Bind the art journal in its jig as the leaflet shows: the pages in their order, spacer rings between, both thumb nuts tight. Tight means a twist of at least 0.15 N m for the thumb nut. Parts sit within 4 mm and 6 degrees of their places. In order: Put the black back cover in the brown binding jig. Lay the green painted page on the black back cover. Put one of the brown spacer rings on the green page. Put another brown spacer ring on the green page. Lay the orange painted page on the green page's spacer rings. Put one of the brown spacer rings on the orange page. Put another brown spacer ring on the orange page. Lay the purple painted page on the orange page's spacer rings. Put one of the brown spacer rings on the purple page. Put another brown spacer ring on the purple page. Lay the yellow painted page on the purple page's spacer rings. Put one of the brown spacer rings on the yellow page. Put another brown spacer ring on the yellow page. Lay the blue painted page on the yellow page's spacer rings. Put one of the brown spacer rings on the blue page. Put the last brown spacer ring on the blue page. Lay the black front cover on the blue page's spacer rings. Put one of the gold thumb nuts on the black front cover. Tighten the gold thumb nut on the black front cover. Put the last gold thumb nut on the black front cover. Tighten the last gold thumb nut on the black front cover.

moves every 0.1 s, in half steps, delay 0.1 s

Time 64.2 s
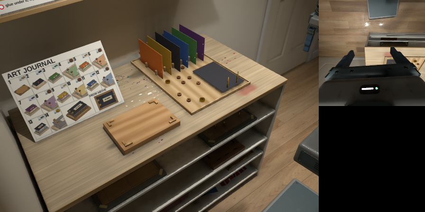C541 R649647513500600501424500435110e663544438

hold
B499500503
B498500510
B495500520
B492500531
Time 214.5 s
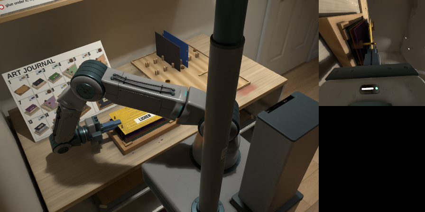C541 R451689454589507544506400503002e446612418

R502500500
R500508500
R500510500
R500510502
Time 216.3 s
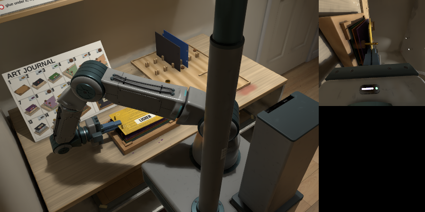C541 R451690454589507544506400504002e445612419

R500510500505500495500e492520481
R502508500505500495500e492520481
R502504500
hold
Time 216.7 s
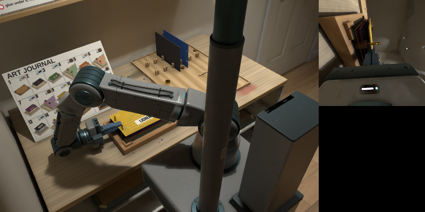C541 R451692454590503544502400501002e444616416

R500500500
hold
R500500500500500498514
R500500500500500498507
hold
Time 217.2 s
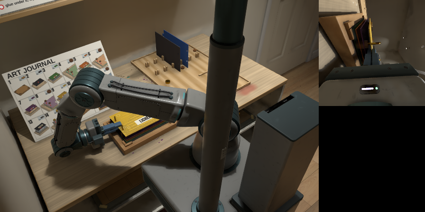C541 R451692454590502544502400501003e444617416

hold
hold
R493500495
R482500492e496510480
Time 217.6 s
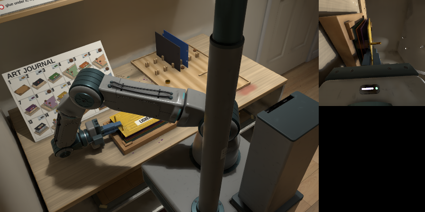C541 R451692454590502544501400501007e444617416

R468500485e494516462
R460498478e492522465
R465500481e495520477
R477500489e498512482
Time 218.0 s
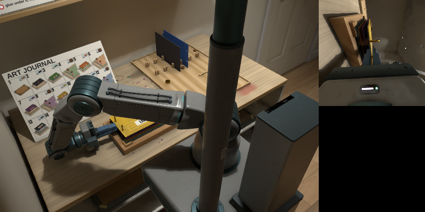C541 R445692451590502545501400501007e442620410

R493496489502502502500e498504482
R509492484504506501500e502492481
R526482470509512502500e504478483
R539472454513518503500e509462484
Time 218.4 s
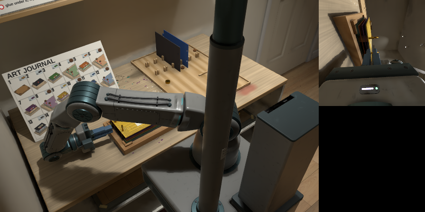C541 R443691448590502543502400500007e442621406

R553462445517524504500e511452483
R560458439520528506500
R564460445523530503500
R561462454525532503500
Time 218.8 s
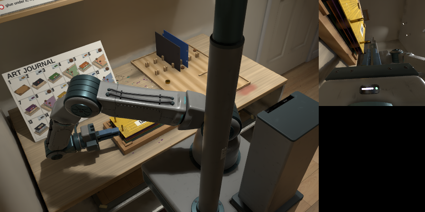C541 R454684437596501528504401488007e444612403

R557464463525532501500
R553464470524532499500
R551466478524532497500e512470499
R550468485524532497500
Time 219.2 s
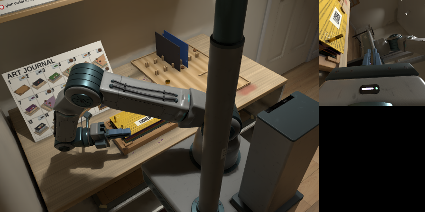C541 R466677428600498506500405470007e447603402

R546472488522532497500
R544472494521532495500e515470531
R539474500521530493500
R535474502521532491500
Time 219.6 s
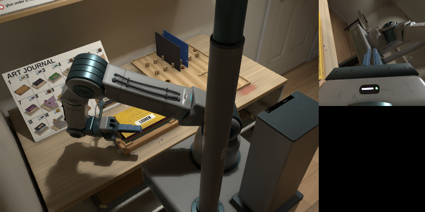C541 R476670426598497482489411455007e450597405

R531476503519532492500
R528478506518532490500
R525480509516532488500
R523480511516534488500
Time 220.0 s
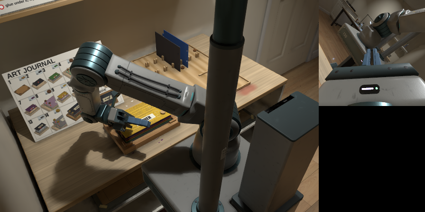C541 R482666426592495462474418448007e452593411

R518482515515534486500e503502530
R514482515513532485500e506500538
R509486514513532485500e531478585
R508486517511532485500e563458627
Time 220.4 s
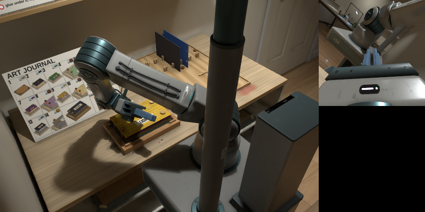C541 R487661429577492437451429449007e453593419

R507484521511532483500e582460637
R502486520510532481500e587470622
R498488519510532481500e582480603
R495490522510532481500e574486582
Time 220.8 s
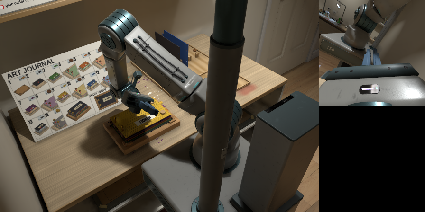C541 R488658433559489420432441457007e469585445

R493490522510532481500e566488565
R491492523510532481500e559492552
R489492523510532479500e550494540
R487494525510532479500e544494531
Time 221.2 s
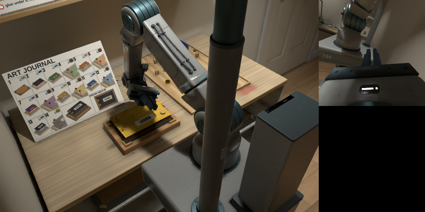C541 R487656437540489409418452469007e483583460

R485494526508532480500e536494523
R483496526508532480500e530492516
R481496527510530479500e539490518
R482498529510530479500e552486521
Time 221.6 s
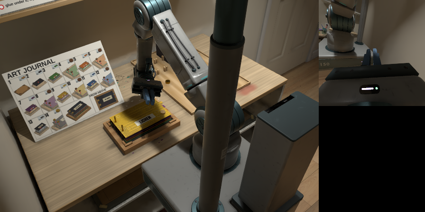C541 R484655442517490402406467487007e491582465

R482498529510532479500e558484520
R482498529512532479500e559482518
R480500531512530479500e551480509
R481500533512530479500e534482498
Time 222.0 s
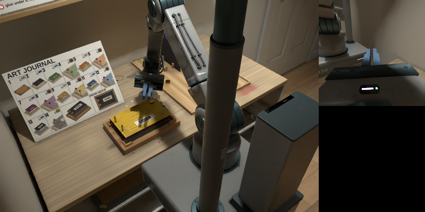C541 R479654449490499401402484510007e503578469

R479502533512532479500
R479502533512532481500
R479502535512530481500
R480502537512530481500
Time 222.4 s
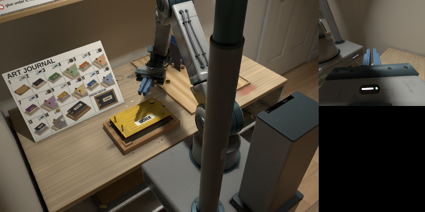C541 R475655456468510406405497531007e508574468

R480502537512532481500
R480502537515532482500
R481502541515532482500
R481502541515530482500
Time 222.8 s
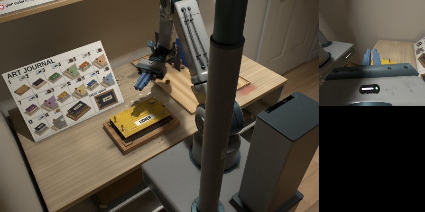C541 R471655465450524417415506552007e510570464

R481502543515530482500
R479502546515532482500
R480502548513532483500
R482502547513530483500
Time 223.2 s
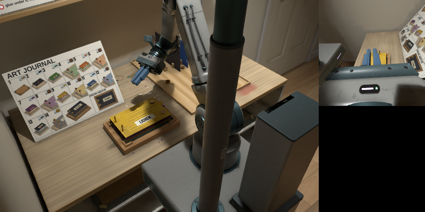C541 R466656474437539433430509571007e512565458

R489502531508520488500
hold
hold
hold
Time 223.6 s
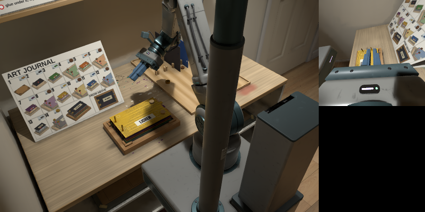C541 R464656480432548445442511581007e512562455

R491500523507512492500
R481502545511524485500
R478500556514530480500
R477500561514532480500
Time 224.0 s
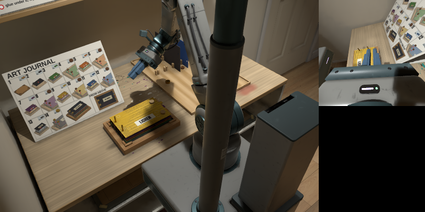C541 R462656485430554453450510586007e512561453

R475500563512532481500
R474500567512530481500
R472500568514530479500
R472498568514530479500
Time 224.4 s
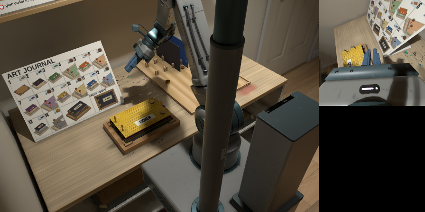C541 R457656497430565471469508595007e510559449

R476498559513526483500
R480500549511522485500
R487500534508516490500
R492500518505508495500
